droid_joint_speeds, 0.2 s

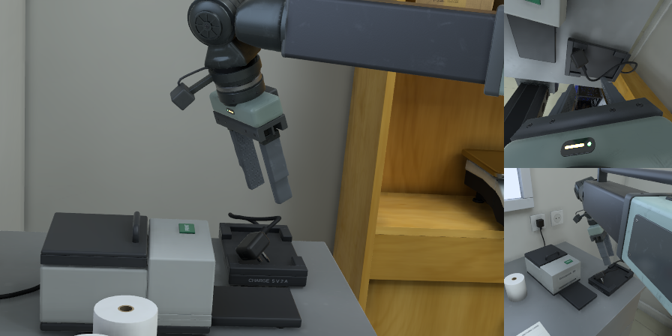R joints 30 219 -19 -102 -59, 603 -413 132, -34 -17 -92, 45 -89 0, 58. Torso joints 669. Camera 779 658 455, -13 -95 -27, -99 12 8

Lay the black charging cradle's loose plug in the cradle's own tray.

[-0.01, 0.003, -0.03, -0.02, 0.00, 0.47, 0.094]
